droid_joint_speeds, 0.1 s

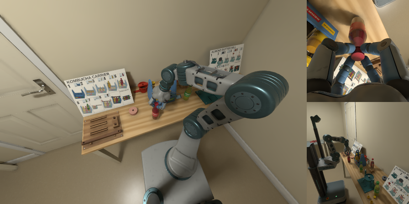R joints 40 -65 -20 137 -14 52 -72, 399 54 190, 10 21 -97, -34 93 17, 24, tips 0 -21 156, 21 0 156, 0 22 156, -22 0 157. Torso joints 574. Base. Camera 13 149 733, 59 -11 -80, -19 -98 0

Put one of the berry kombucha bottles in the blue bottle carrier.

[0.16, 0.24, 0.02, -0.46, -0.22, 0.44, 0.15, 0.95, 0.000, 0.012, -0.011, -0.012, 0.000, -0.017, 0.000, -0.018, -0.012, 0.018, 0.000, -0.017, 0.000, 0.000, 0.000, 0.00]
